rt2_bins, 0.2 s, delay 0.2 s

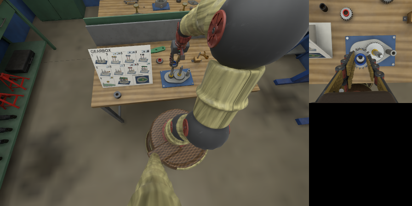R 440 -220 220, 16 -7 -98, -35 -94 1, 30. Camera 23 163 841, 32 -17 -93, -47 -88 0

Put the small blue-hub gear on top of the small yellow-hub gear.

0 128 128 113 128 128 128 255
